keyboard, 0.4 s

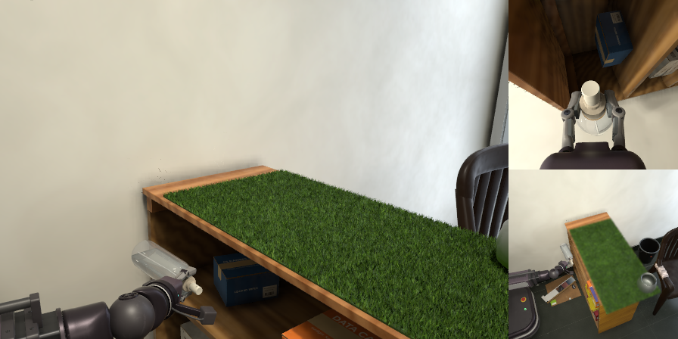R -123 453 788, 33 19 92, -16 98 -15, 30. Camera 614, 0 27 96, 100 -2 0

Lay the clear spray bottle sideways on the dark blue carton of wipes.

> f17 x10
